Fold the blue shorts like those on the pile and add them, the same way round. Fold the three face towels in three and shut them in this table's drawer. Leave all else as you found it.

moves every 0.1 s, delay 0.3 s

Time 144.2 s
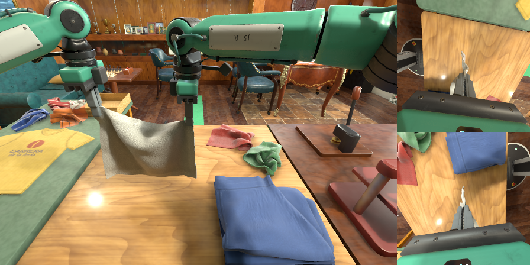C533 R492564362500600500500500400004e573508314 L430558361500600500500500600003e370531297 E500532

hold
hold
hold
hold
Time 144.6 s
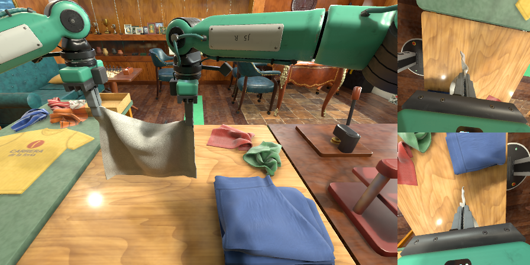C533 R492564362500600500500500400004e573508314 L430558361500600500500500600003e370531297 E500532

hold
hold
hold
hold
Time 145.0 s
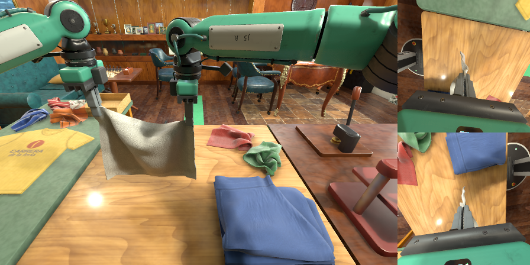C533 R492564362500600500500500400004e573508314 L430558361500600500500500600003e370531297 E500532

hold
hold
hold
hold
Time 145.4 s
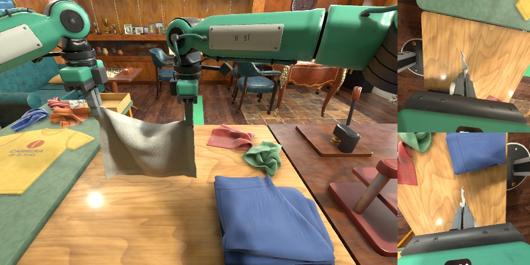C533 R492564362500600500500500400004e573508314 L430558361500600500500500600003e370531297 E500532

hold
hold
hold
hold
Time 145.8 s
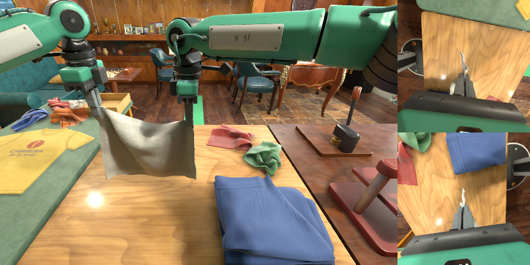C533 R492564362500600500500500400004e573508314 L430558361500600500500500600003e370531297 E500532

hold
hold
R501501500 L500501500
R501503502 L498503502e500497498
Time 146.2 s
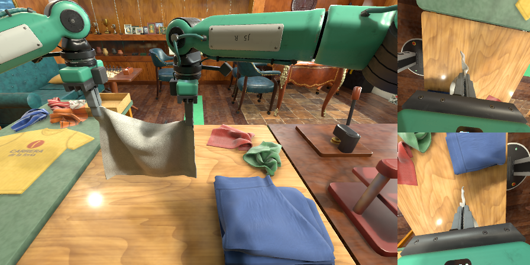C533 R492564362500600500500500400004e573508314 L430558361500600500500500600003e370531297 E500532

R501506504 L495507504e500494497
R502509505500500500500 L494508506e499498498
R502510506 L493509507
R502509506 L493510506
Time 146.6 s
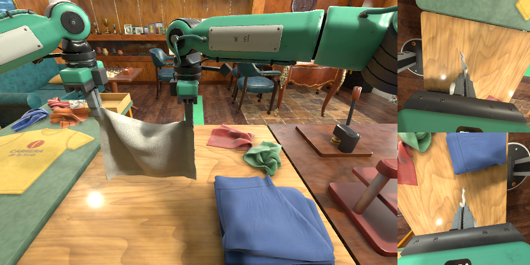C533 R492565363500600500500500400004e572509315 L429560362500600500500500600003e369530296 E500532

R501509506 L493510506
R501509506 L494509506501500500500
R502507504 L495508505
R502504503 L496506503
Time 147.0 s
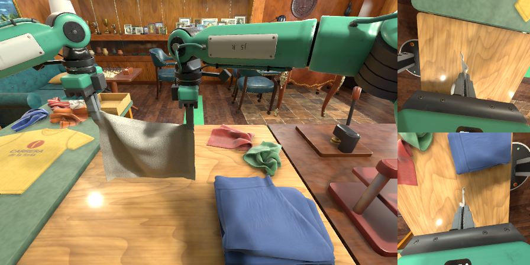C533 R492570366500600500500500400004e572512316 L426565366500600500500500600003e368532296 E500532

R501502501
hold
hold
hold
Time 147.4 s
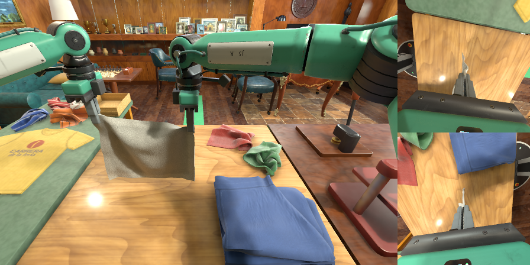C533 R492572368500600500500500400004e571513317 L424568368500600500500500600003e368534296 E500532

hold
hold
hold
hold
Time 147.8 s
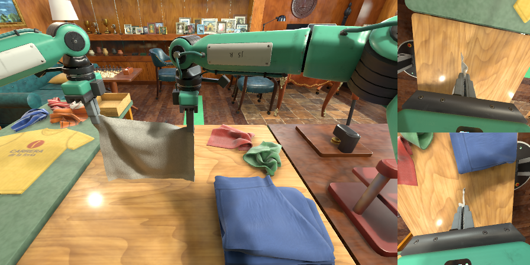C533 R492572368500600500500500400004e571513317 L424568368500600500500500600003e368534296 E500532

hold
hold
hold
R502503499500500499500 L500503500
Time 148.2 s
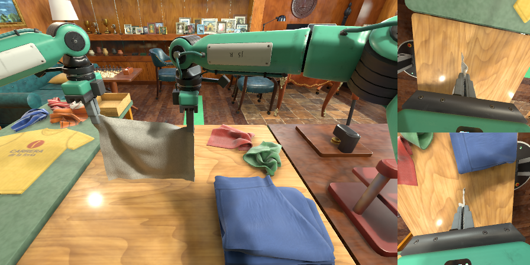C533 R492572368500600500500500400004e571513317 L424568368500600500500500600003e368534296 E500532

R502507499 L498507500
R501512500 L496512500
R501516500 L495516500
R501518499 L496518499499500500500
R502518497 L498518497
